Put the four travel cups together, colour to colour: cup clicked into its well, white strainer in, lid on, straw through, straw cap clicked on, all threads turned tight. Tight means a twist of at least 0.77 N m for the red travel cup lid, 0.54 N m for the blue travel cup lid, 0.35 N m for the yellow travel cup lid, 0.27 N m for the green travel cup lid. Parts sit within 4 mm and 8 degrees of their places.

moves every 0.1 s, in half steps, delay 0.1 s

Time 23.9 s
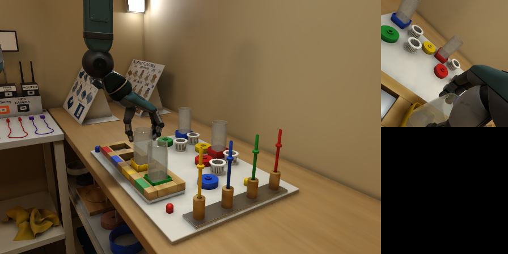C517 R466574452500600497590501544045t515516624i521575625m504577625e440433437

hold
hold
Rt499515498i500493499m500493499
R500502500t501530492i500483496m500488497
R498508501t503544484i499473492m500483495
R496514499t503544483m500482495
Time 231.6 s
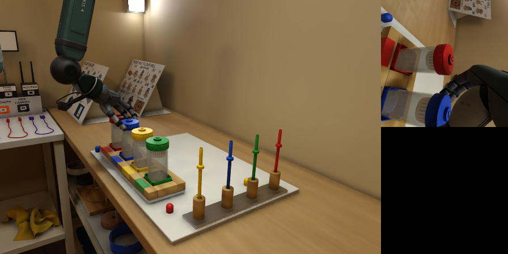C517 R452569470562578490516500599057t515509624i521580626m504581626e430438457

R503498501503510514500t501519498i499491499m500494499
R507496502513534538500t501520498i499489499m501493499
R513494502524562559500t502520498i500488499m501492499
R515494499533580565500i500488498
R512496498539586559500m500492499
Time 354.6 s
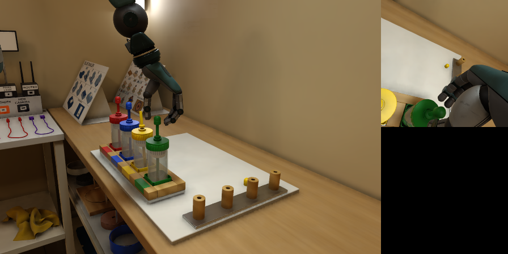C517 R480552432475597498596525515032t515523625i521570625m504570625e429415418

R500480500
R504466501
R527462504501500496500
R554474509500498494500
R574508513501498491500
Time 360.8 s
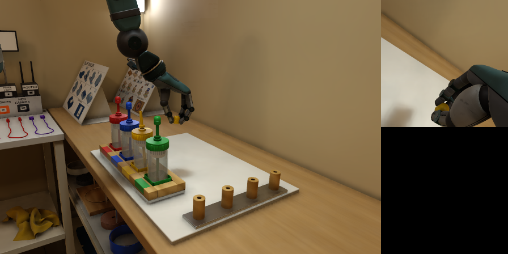C517 R485556452501600500594499535008t516537624i522559625m504560625e430418429

R411442500501492502500
R423450498500494500500
R445464500501494502500
R466480501
hold
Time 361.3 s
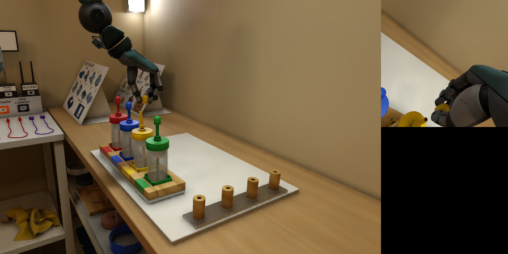C517 R466544452501600500592499540008t516537624i522559625m504560625e416407426

hold
hold
R498514501503504501500
R496528499504506501500
R496536499504506501500
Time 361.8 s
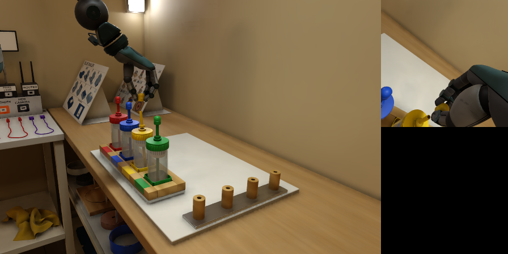C517 R465545452499600501592500539008t516537624i522559625m504560625e418409427

R498534501
R500528500502502499500
R501522497t501512496m500493497
R505520496
R507518496500502500500
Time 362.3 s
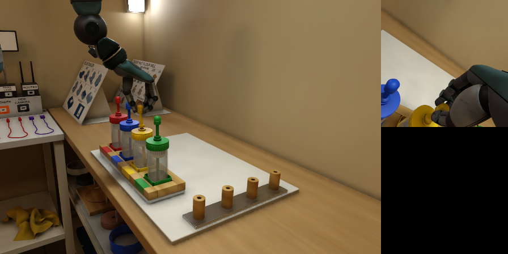C517 R465553452500600503593499537008t516536624i522559625m504560625e425414430

R503512495
hold
hold
R500504500
Rt501510497i499494498m501496499
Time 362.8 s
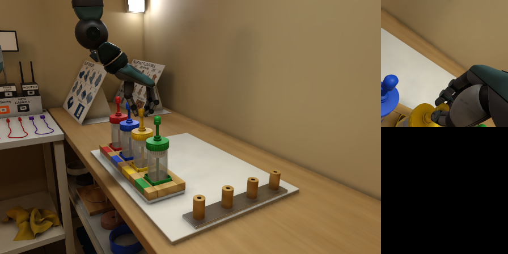C517 R465554451500600503593499536008t516536624i522558625m503559624e426415430

Rt500503499i500498499m500499499
Rt500499500i500501500m500501500
Rt500497500i500503500m500503500
Rt500495500i500505500m500505500
Rt499489500i500511500m500511501
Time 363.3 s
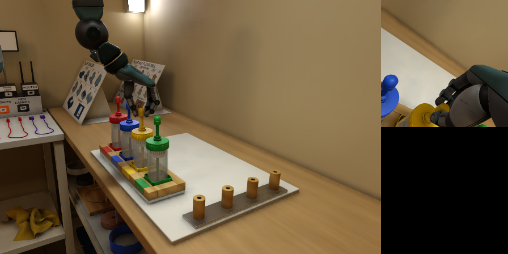C517 R465555451500600503593499536013t516534624i522561625m503562624e426416430

Ri500509500
Rt499494500i499505500m501504500
Rm501500500
hold
R500496500
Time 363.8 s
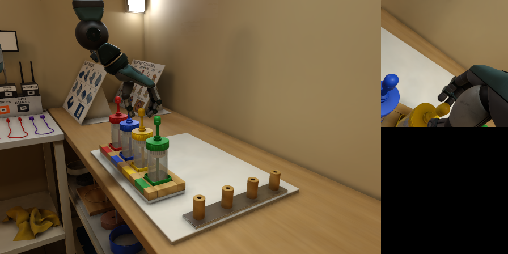C517 R465555451500600503593499536031t515524624i521570625m504570625e426416430

R500480500
R500462500
R499452498
R499456498
R500472500
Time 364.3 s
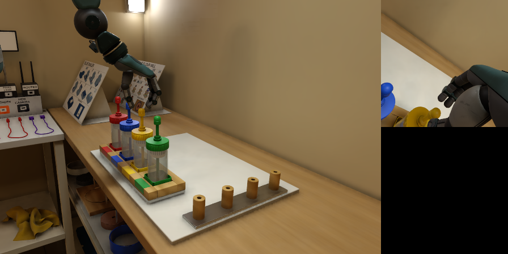C517 R465546451500600503593499536031t515524624i521570625m504570625e418409426

hold
hold
hold
Rt504502501i500504501m500501500
Rt528515498i501519501m499514503
Rt548535485i503545493m499541502
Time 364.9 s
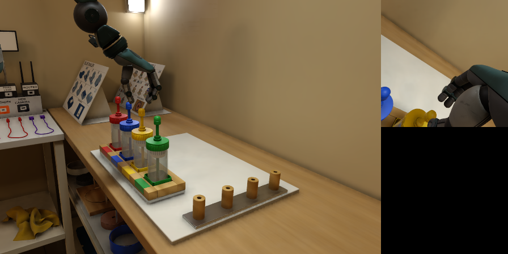C517 R465545451500600503593499536032t518525625i521572626m504571625e417408426

Rt546553468i505563475m500560493
Rt520560457i505550474m501565475
Rt493549462i503524484
Rt488527478i501509491
Rt493510491i500505494m500507493
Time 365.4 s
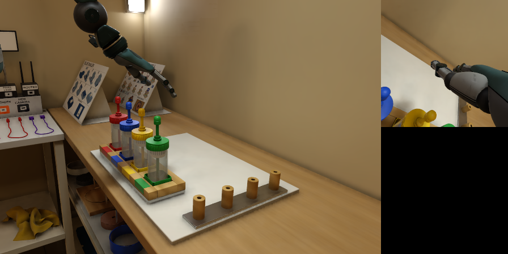C517 R465545451500600503593499536032t564597579i526639602m504649607e417408426

Rt495505497i500504495
R497504509501496497500
R494512527504492492500t496502500
R488524553506484485500
R481534576508476480500t499500501
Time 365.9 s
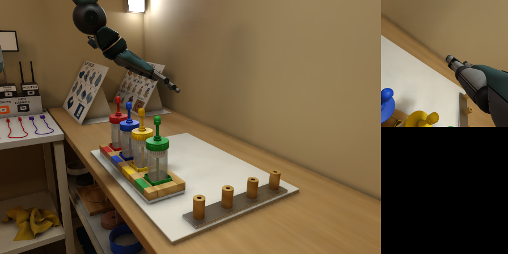C517 R465546455503600505592495539029t556604574i527643597m504654602e420411430

R472540592511472477500
R465540596513472477500
R459540596515472476500t501500500
R455540598517472475500
R448540596518472477500t499500500
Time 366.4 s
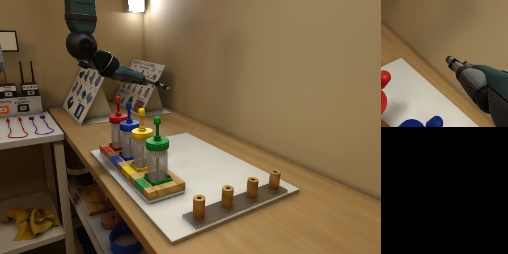C517 R457556478521596518576473558030t557604574i527643597m504654602e426427451

R443538593518472479500t497501500
R447532579515474482500
R458522558512482485500t499500500
R474514534508488493500
R486506515
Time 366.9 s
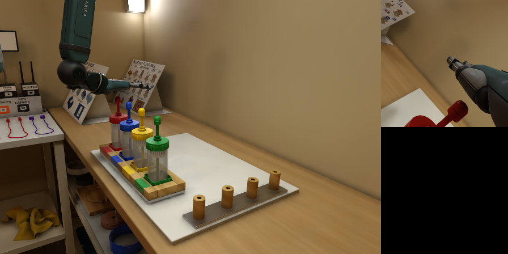C517 R446564497530589535557454568029t554604574i527643597m504654602e424443466

R495502504502498499500t501500500
hold
R500500500
R501506502
R500522500
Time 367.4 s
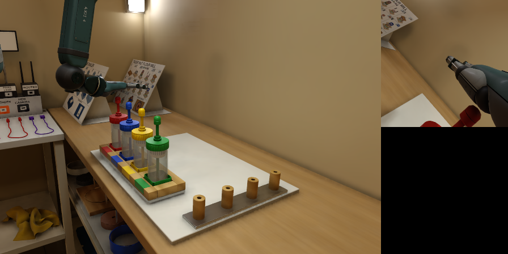C517 R445564499530588536556453568029t556604574i527643597m504654602e424444467

R500534500
R499536498
R499532498
R497528499
R497530499
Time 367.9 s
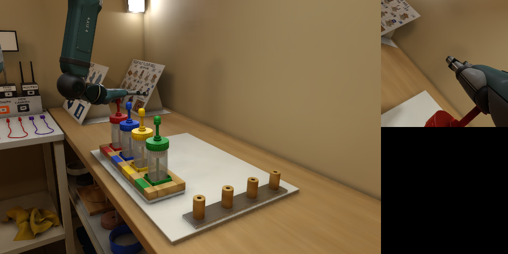C517 R445571498530588536556453568029t556604574i527643597m504654602e425451469

R498530501
R499532503
hold
hold
hold
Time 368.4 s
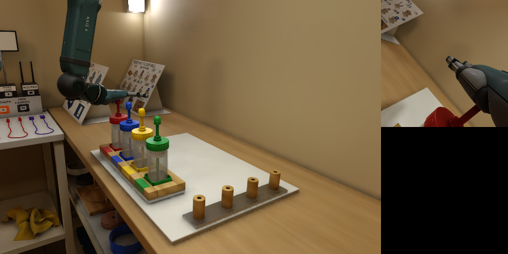C517 R445571498530590533556456570029t556604574i527643597m504654602e426450469

hold
hold
R496508508
R499488509
R499470511
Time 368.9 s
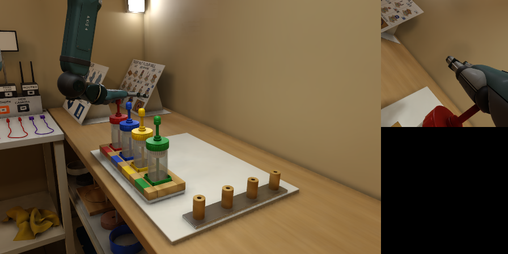C517 R445571497529590533557456570029t556604574i527643597m504654602e425448468

R500458500508502497500
R519464470506510498500
R544480443502518499500
R557494426502524499500
R555502420500524500500
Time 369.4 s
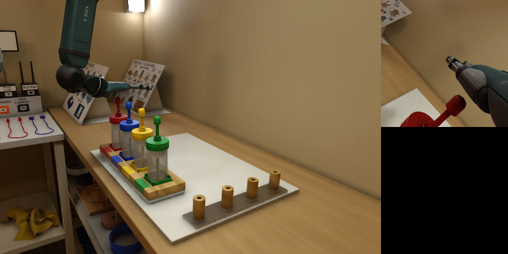C517 R451564491533588533562453563029t556604574i527643597m504654602e430443461

R543504433500520500500
R528504452500514500500
R514502474500508500500
hold
hold
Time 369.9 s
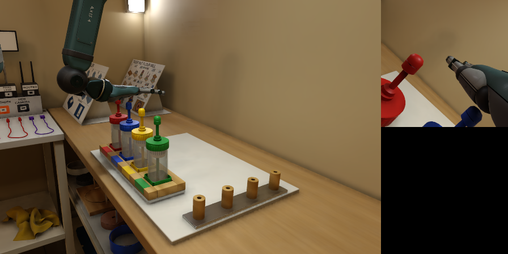C517 R459564478537588529570453554029t556604574i527643597m504654602e436444455

hold
R502516499
R503530501
R503536501
R501534502
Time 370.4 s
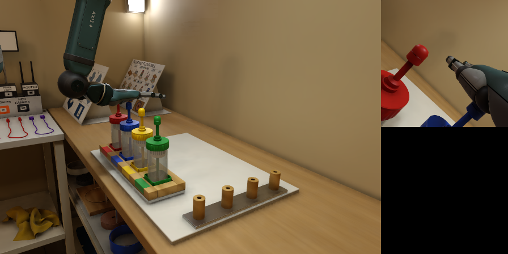C517 R460569478537588529570453554029t556604574i527643597m504654602e437449456

R500530500
R497528499
R498530501
R498530501
R499530503
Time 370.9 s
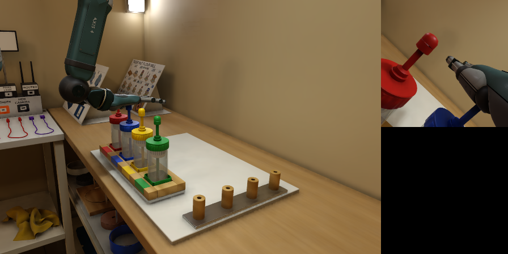C517 R460571478536589527570455555029t556604574i527643597m504654602e438451456

R503502503500500500500
R502502506502500499500
R503504508
hold
hold
